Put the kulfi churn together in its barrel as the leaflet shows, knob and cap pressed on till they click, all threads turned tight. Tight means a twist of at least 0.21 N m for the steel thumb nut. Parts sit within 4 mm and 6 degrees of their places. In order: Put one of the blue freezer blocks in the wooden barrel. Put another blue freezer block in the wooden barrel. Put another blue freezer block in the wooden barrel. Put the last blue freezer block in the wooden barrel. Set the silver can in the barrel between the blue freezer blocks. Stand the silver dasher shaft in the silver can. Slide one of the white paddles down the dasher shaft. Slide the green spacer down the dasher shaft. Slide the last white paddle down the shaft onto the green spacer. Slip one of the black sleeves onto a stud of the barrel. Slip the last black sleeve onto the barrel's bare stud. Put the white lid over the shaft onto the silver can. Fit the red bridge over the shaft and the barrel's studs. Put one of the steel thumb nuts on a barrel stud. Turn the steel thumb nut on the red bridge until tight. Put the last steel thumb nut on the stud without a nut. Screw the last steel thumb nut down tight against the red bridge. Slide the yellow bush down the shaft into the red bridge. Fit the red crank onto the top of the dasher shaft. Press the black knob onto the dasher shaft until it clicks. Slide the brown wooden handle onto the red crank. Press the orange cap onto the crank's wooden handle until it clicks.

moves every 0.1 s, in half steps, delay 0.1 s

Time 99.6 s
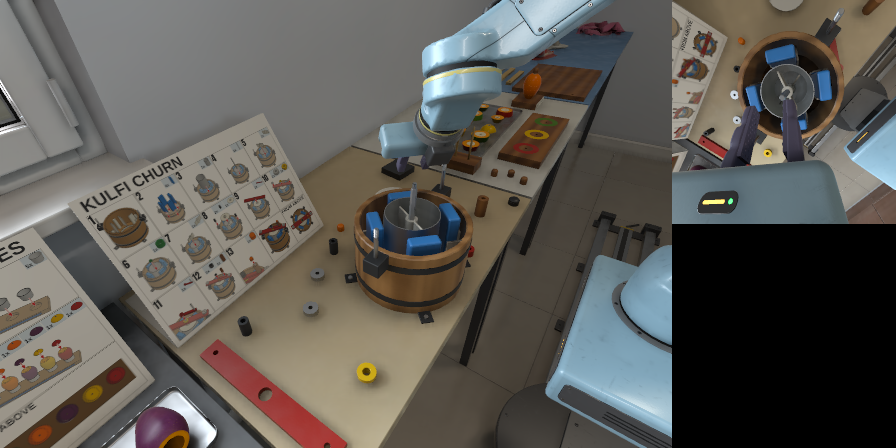C538 R526574389494587550599500510029e601490365

B499551500
B500557500
B500561500
B499561500
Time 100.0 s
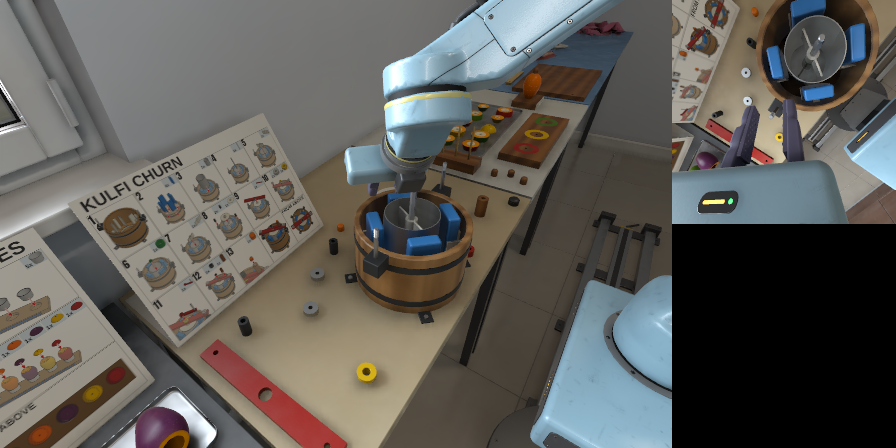C538 R512575371495587550599500511029e588490348

B499559500
B500554500
B500547500
B500538500
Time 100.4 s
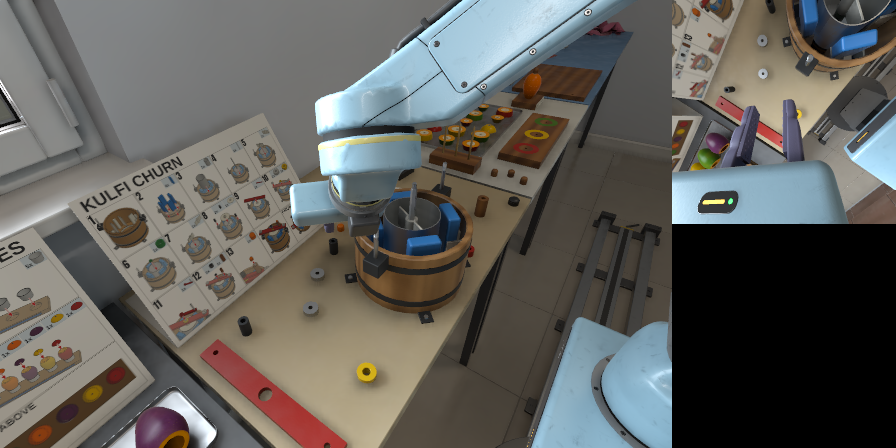C538 R496575351495586550599500511029e572490328

B500527500
B499515500
hold
hold
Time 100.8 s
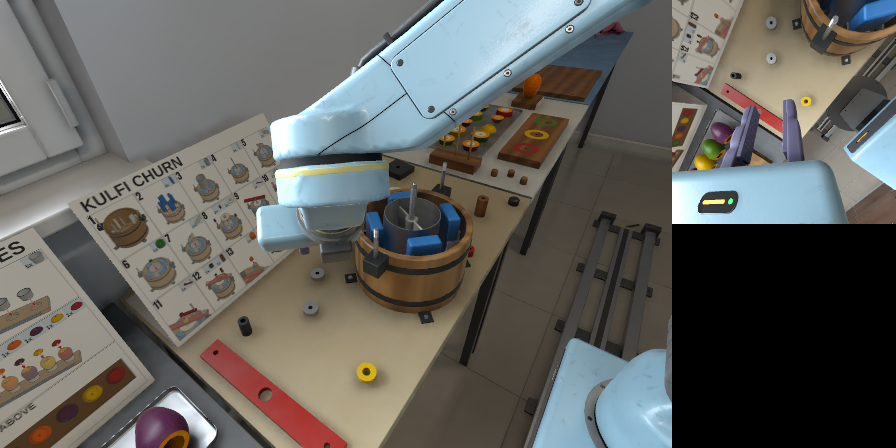C538 R490574342495586550599500510029e564490318

hold
hold
hold
hold
R485518505494502499506
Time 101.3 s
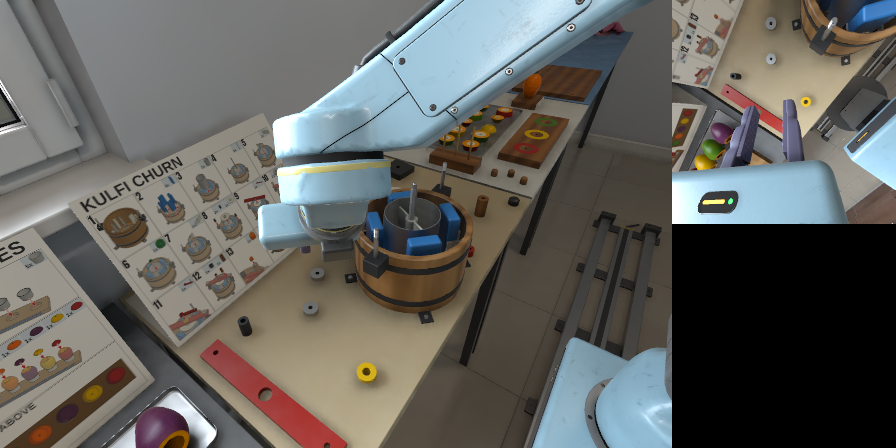C538 R490575343495587550599500510029e565490318

R467538512488506500500
R449558521482510499500
R439568521478510498500
R432574524476510500500
